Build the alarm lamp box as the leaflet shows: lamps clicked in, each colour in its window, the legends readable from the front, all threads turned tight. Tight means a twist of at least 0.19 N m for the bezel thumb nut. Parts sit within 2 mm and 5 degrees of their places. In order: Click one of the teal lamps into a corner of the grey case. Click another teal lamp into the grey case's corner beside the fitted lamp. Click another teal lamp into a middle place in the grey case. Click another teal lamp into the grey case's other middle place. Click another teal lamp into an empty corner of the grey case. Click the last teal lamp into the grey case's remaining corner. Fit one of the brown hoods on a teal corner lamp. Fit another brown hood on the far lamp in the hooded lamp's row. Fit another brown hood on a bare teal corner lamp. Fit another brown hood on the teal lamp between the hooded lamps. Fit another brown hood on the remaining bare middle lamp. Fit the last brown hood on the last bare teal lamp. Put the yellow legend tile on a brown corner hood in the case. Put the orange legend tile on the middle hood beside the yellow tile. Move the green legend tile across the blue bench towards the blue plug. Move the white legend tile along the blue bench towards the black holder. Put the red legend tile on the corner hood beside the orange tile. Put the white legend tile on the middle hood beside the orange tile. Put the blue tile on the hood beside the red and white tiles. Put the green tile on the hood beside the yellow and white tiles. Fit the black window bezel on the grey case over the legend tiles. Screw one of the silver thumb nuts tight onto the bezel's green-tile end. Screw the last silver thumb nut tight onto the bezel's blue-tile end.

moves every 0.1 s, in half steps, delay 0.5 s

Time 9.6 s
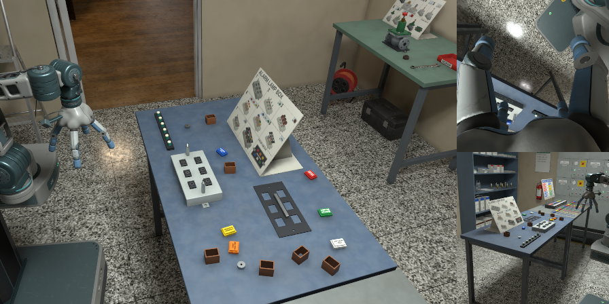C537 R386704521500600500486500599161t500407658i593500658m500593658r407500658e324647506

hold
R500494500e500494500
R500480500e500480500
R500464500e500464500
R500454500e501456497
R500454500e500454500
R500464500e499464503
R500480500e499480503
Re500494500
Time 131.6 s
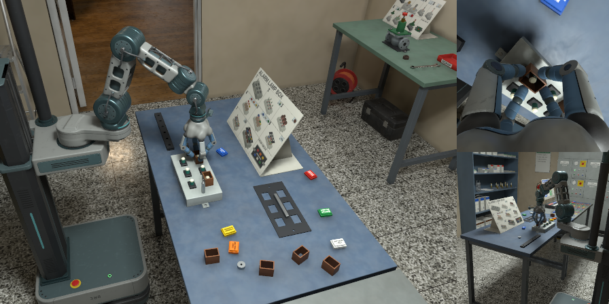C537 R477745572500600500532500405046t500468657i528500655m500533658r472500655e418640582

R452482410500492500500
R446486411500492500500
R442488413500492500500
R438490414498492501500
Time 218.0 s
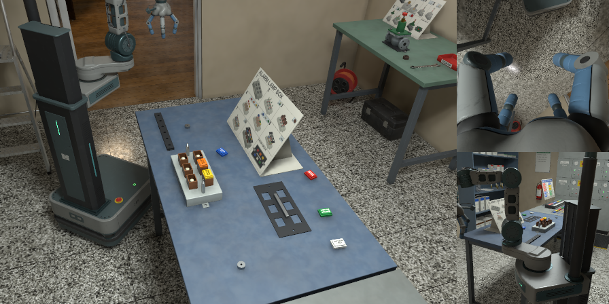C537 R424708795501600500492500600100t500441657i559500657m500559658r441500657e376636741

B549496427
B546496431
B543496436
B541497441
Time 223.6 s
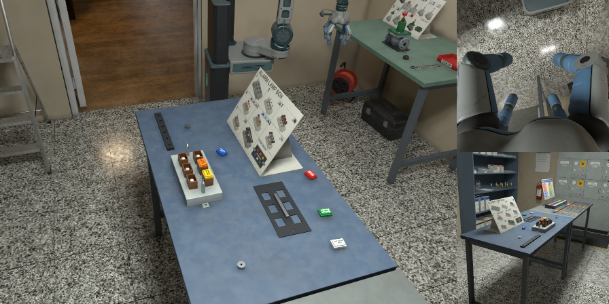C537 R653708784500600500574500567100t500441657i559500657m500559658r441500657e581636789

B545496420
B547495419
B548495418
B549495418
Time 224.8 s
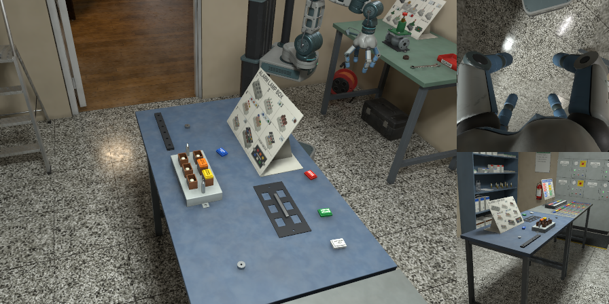C537 R662708702500600499600500502100t500441657i559500657m500559658r441500657e611636752

B542496432
B540496435
B537497441
B534497446
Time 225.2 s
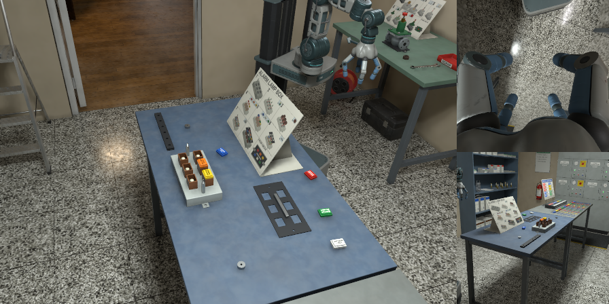C537 R652708674500600500598500478100t500441657i559500657m500559658r441500657e615636735

B532497451
R500500500 B528498457
B524498464
B521498470
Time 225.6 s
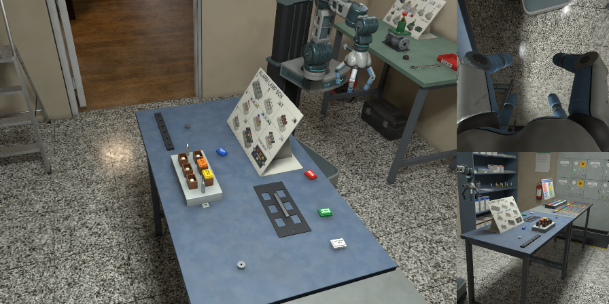C537 R639708653500600500591500458100t500441657i559500657m500559658r441500657e615636721

R501498502 B517498476
B513499483
R504500503 B509499487
B505499492
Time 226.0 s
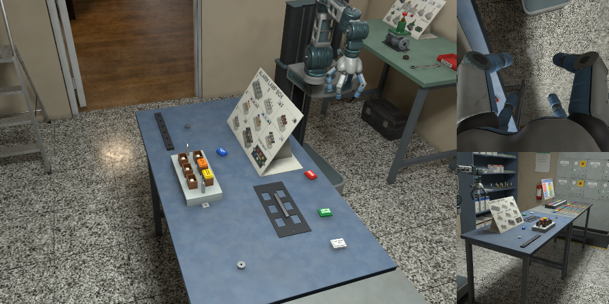C537 R626708640500600500583500445100t500441657i559500657m500559658r441500657e613636710

R500500500
hold
hold
hold
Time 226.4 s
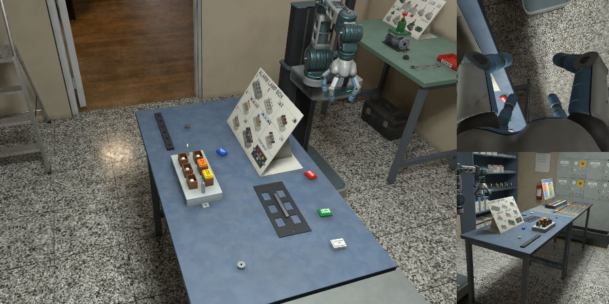C537 R621708634500600500579500439100t500441657i559500657m500559658r441500657e612636706

hold
hold
hold
hold
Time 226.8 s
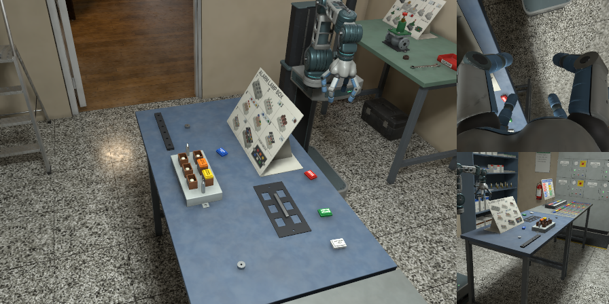C537 R621708634500600500579500439100t500441657i559500657m500559658r441500657e612636705

hold
B500500500
B502500500
B507500500
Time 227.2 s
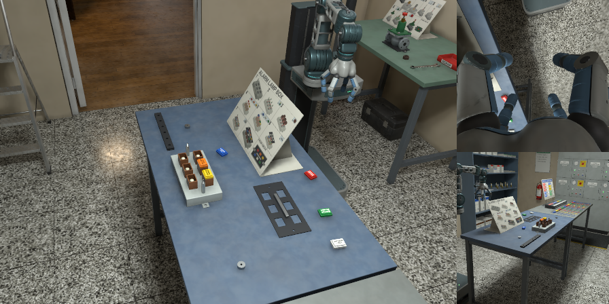C537 R620708634500600500579500439100t500441657i559500657m500559658r441500657e612636705

B514500501
B520500504
B526500506
B532501507
B538501507
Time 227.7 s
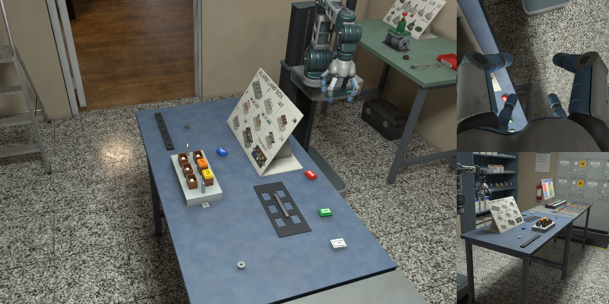C537 R620708633500600499579500439100t500441657i559500657m500559658r441500657e612636704

B544501506
B549501504
B553501504
B557502503
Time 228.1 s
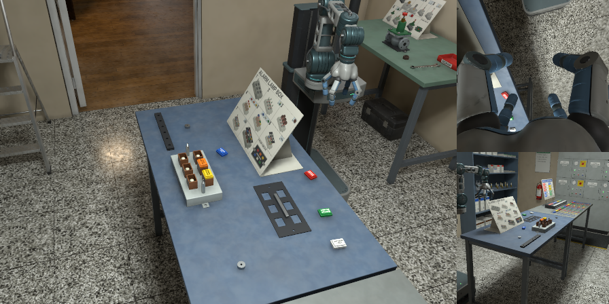C537 R621708624500600499578500438100t500441657i559500657m500559658r441500657e615636694

B561502503
B564502500
B566501498
B568501497
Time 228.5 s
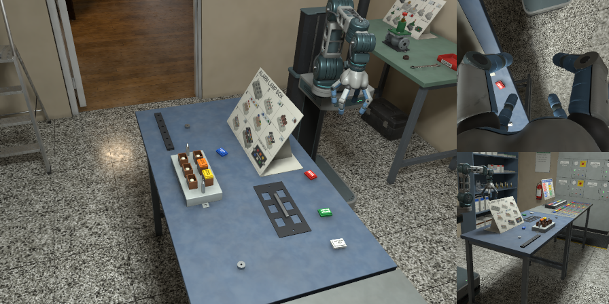C537 R628708605500600499578500438100t500441657i559500657m500559658r441500657e622636673

B570501497
B571501497
B572501496
B571501496
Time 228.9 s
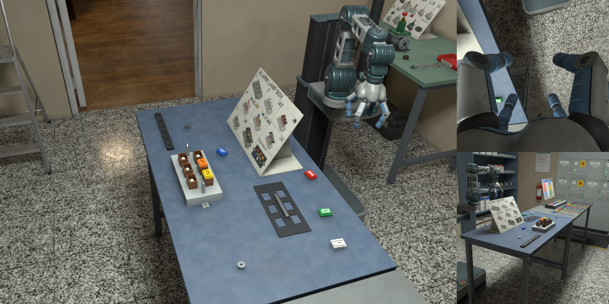C537 R638708578500600499579500438100t500441657i559500657m500559658r441500657e631636647

B570500496
B568500496
B566500497
B564500498
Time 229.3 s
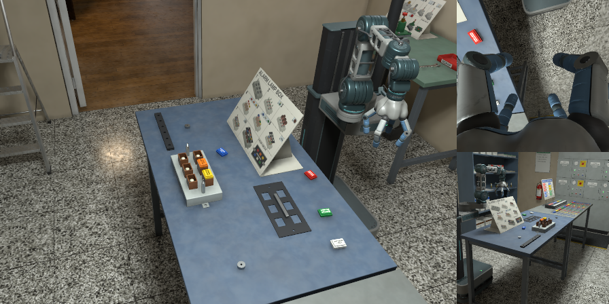C537 R648708549500600500579500438100t500441657i559500657m500559658r441500657e642636617

B561500498
B556500498
B552500498
B548500499
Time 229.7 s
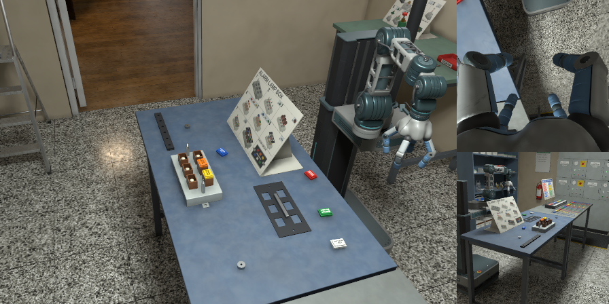C537 R657708519500600500578500437100t500441657i559500657m500559658r441500657e651636588

B543500499
B537500499
B531500499
B525500499
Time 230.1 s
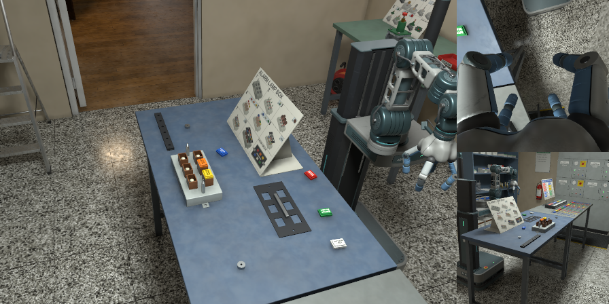C537 R665708494500600500578500437100t500441657i559500657m500559658r441500657e659636564

B519500500
B513500500
B507500500
hold
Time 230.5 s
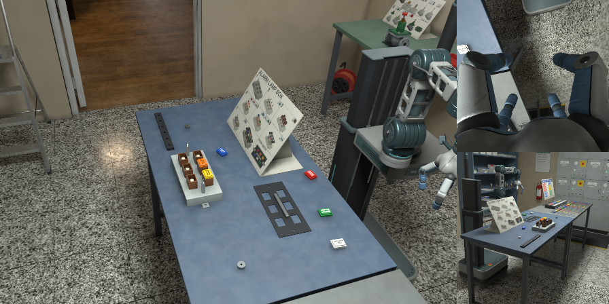C537 R670708477500600500577500437100t500441657i559500657m500559658r441500657e664636547

hold
hold
hold
R479500512500506500500 B500500500
